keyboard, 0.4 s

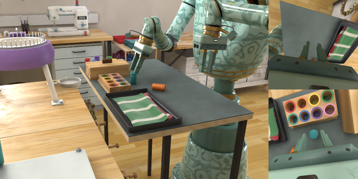R 4 355 1200, -36 92 -14, -35 1 94, 44. L 258 276 942, -9 100 -4, -93 -9 -35, 24. Base. Camera 427, 0 35 94, 100 -1 0

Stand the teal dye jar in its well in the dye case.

R> a4 f21
